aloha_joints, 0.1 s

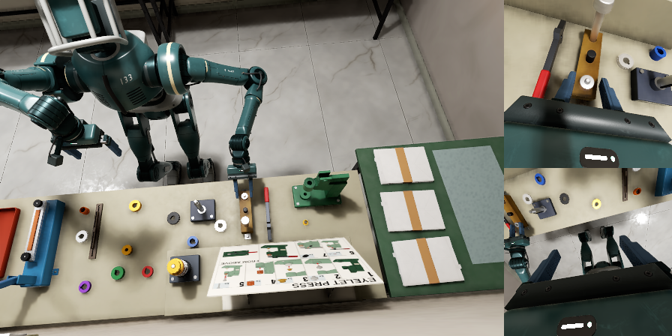R joints 138 3 -107 68 -41 98 -119, 416 25 418, 0 0 -100, 0 -100 0, 110. L joints -25 60 15 119 -139 45 -154, 454 427 63, 77 0 -64, 1 -100 0, 44. Torso joints 366. Base. Camera 816 489 1159, -40 -2 -92, 6 100 -5
[-0.444, 1.055, 0.260, 2.069, -2.429, 0.778, -2.685, 0.40, 2.414, 0.055, -1.860, 1.185, -0.716, 1.711, -2.077, 1.00, 0.366, 0.000, 0.000, 0.000]

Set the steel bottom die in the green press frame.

[-0.436, 1.069, 0.241, 2.059, -2.436, 0.766, -2.668, 0.40, 2.414, 0.054, -1.860, 1.182, -0.715, 1.714, -2.078, 1.00, 0.365, 0.000, 0.000, 0.000]
